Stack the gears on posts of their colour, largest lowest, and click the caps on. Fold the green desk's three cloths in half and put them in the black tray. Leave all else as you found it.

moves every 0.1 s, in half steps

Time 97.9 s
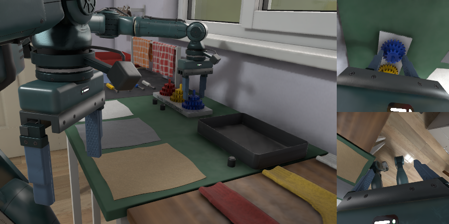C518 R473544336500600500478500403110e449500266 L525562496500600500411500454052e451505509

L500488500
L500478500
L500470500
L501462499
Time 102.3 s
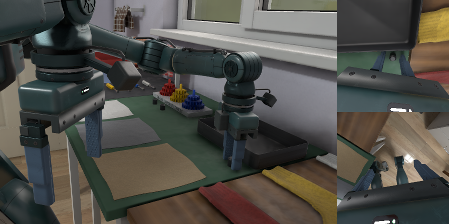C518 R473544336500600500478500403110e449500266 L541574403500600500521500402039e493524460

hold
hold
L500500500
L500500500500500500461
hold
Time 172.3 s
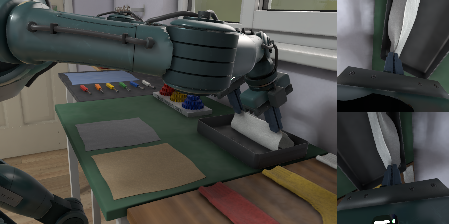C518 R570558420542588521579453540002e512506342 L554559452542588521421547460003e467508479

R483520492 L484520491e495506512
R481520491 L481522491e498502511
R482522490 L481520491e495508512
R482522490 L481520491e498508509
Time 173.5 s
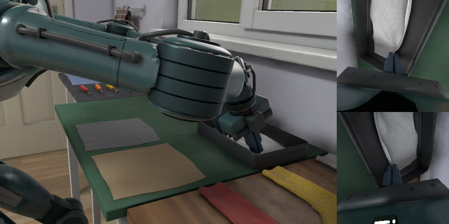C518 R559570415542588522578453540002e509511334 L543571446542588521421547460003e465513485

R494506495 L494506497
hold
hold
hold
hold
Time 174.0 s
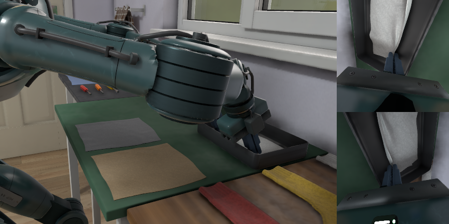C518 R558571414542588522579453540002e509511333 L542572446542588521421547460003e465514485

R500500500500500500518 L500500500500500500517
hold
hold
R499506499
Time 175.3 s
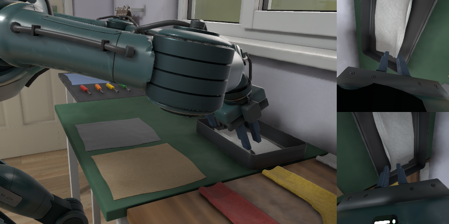C518 R554563412539590520580456541023e509508331 L538563444539590520420544459023e465510487

R487462494495500509500 L488462492495500509500
R490466493496500507500 L490468496496500510500
R493474496496500507500 L490474496498500509500
R494482497497500506500 L493482496
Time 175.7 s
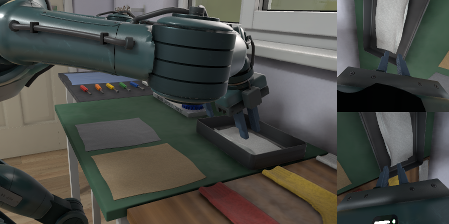C518 R552557411534592517582462542023e509505331 L536557443534592518418539458023e465507487

R496488499 L497488497499500501500e501486501
R499496499499500501500e501488501
Re502490504 L500498500
hold
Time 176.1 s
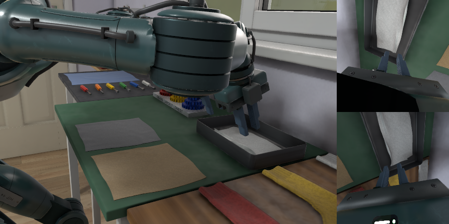C518 R551555411533593516583463543023e509503331 L536555443534593517418538458023e465505487

hold
hold
hold
R504500501500500503500
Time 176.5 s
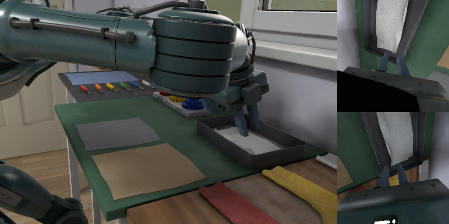C518 R551556411533593516583463543023e509503331 L536555442534593517418538458023e465505487

R510502504497500506500
R519504509495500512500
R526504513492500515500
R535506515488502519500
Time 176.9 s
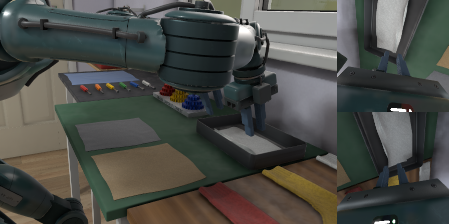C518 R556557413524596512586473544023e511503337 L536555442534593517418538458023e465505487

R539508516487502523500
R541514518488500525500
R538520518488500525500
R530532514490500520500
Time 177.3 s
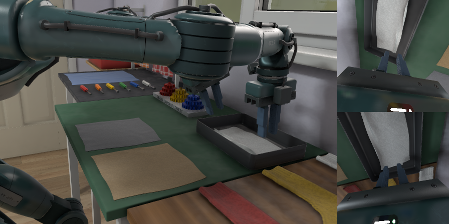C518 R563560416507600504589492545023e514504355 L536555442534592517418538458023e465505487

R520540510491500516500
R514540505
R510534504
R507522501
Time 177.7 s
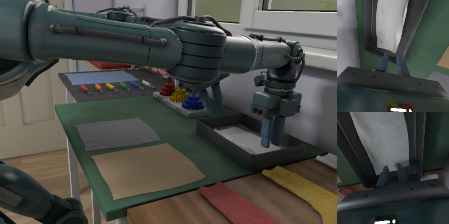C518 R567568418500600500589500546023e513507366 L536555442534593517418538458023e465505487

R504514501
R501508501
hold
hold
hold
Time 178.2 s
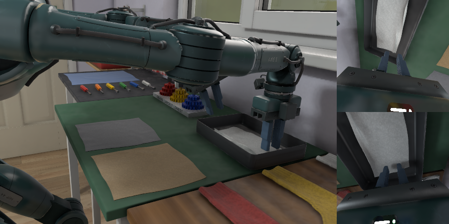C518 R567570418500600500589500546023e513508367 L536555442534593517418538458023e465505487

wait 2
R501502501
R501504501
R500506500
R501506499
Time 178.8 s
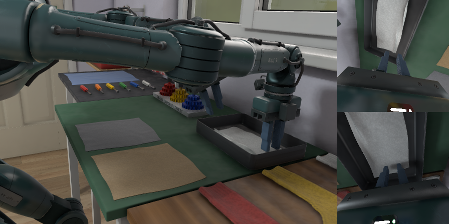C518 R567570418500600500589500546023e513509368 L536555443534593517418538458023e465505487

R501506499
R500506500
R500506500
R501506501
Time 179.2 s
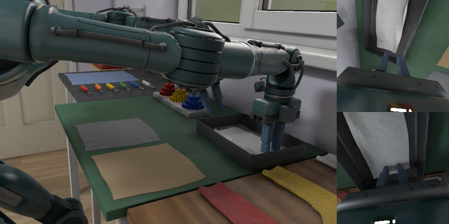C518 R568572418500600500589500546023e512509368 L536555442534593517418538458023e465505487

R501506501
hold
R500500500
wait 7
R499502499
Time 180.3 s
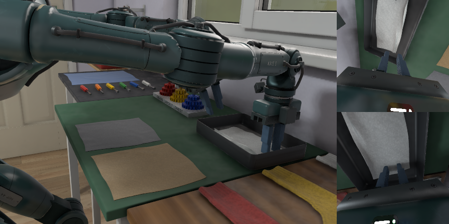C518 R568572418500600500589500546023e512510368 L536555442534593517418538458023e465505487

R497502497
R494502495
R493502493
R491502492
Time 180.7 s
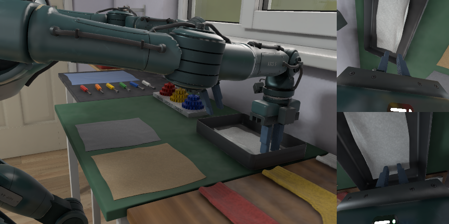C518 R567572418500600500589499546023e513510366 L536555442534593517418538458023e465505487

R493502493
R493502493
R493502493
R494502492
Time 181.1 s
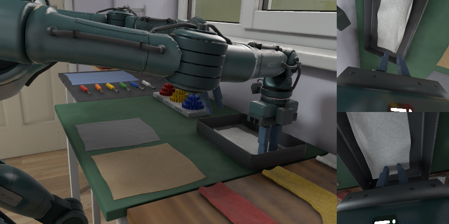C518 R565572416501600500589499546023e513510362 L536555442534593517418538458023e465505487

hold
R499502499
hold
hold
R500494500 L494500500
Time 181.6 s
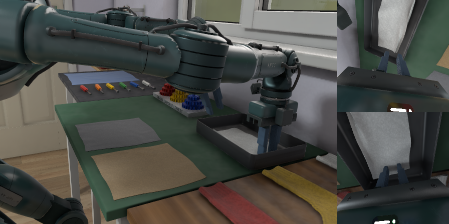C518 R565572416500600500589499545023e513510361 L536555442534593517418538458023e465505487

R500486500 L487500502499500501500
R500470500 L478500507499500504500
R499458501 L471500509497500506500
R496444502 L459502509496500507500
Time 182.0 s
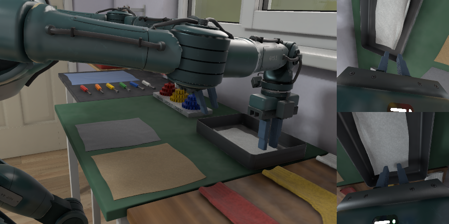C518 R565568415500600500589500546023e513508361 L533555443532593517417536458023e464505490

R487440502 L450502514495500509500
R462448506499502501500 L441502514495500509500
R434464510 L437502516495500512500
R419482513e498492458 L433502518494500513500
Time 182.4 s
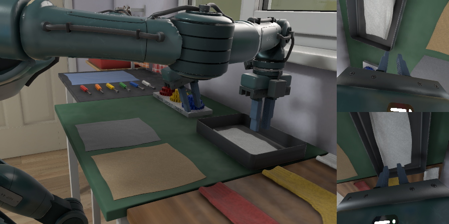C518 R557556417500600500589500545023e514504356 L519556447525596513415528456023e460506499

R413494513500500500505e498494463 L433500518495500512505
R410500513 L433500515495500512500
R410502513500500503507 L433502515494500513509
R410502513500500503500 L433502518494500513500
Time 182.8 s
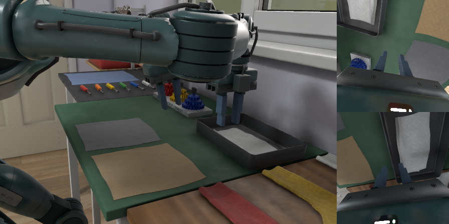C518 R538555420500600500589500545032e513503349 L505556450517598508413519456033e454508508

R409500514500500500505 L433502518495500512505
R409500514500500500500 L433500518495500512500e471498535
R410500513500500503505 L431500516495500512504
R412500514e502496510 L434500516495500512500
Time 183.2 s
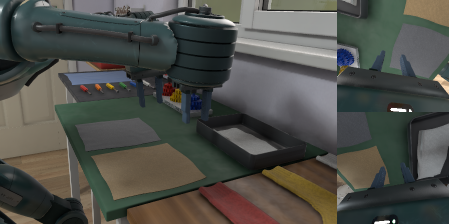C518 R518555423500600500589500545042e513505348 L490556454509599504411510455042e448508516

R409500514499500501505 L433502515494500513505
R412500514500500500500 L431502516495500512500
R410500513500498500504 L433500518496500510505
R410500513 L433500518
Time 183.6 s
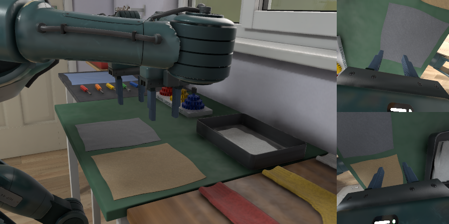C518 R499555425500600500589500545051e514504352 L476556457502600500411502455052e440510523

R412500514 L436504517499500504500
R412504514 L440516516
R417514514 L450530514
R440534510 L468540509
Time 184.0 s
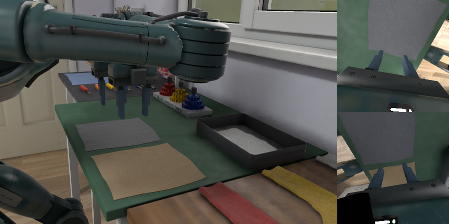C518 R482555428500600499589500546051e513506362 L464558460500600500411500455052e432512528

R463550505501500501500 L483546504
R483552501 L496540502
R494544500 L499532501
R500530500 L500522500
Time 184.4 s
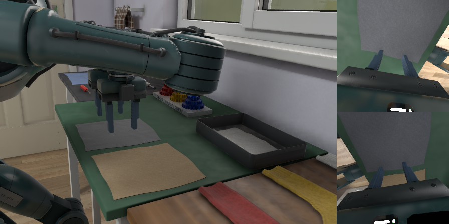C518 R475565429499600500589501546051e513512364 L461567461500600500411500455052e429517529

R500518500 L500514500
R500510500 L501506499
R500504500
L500500500
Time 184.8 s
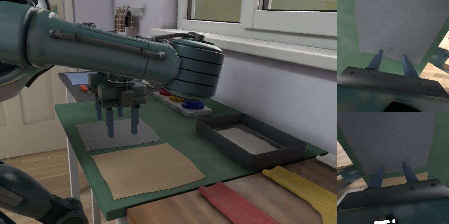C518 R475569429499600500589501546051e512514364 L461570461500600500411500455052e429518529

hold
hold
R501502499 L500504500
R501506499 L500506500
R503510497 L500510500
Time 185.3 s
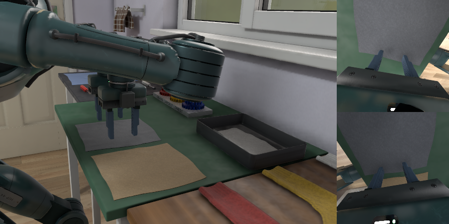C518 R475570429499600500589501546051e512514364 L461571461500600500411500455052e429518529

R503512497500500497500 L500514500
R503514497 L500516500
R503514497 L499514501
R503510497 L500510500
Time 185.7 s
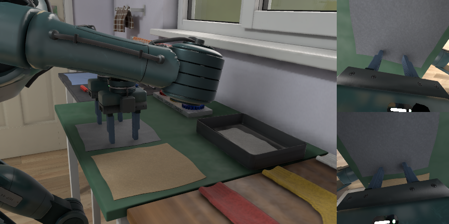C518 R476572428500600500589500545051e512515363 L461574461500600500411500455052e428520528

R501506499 L500508500
L500504500500498500500
R500502500
hold
hold
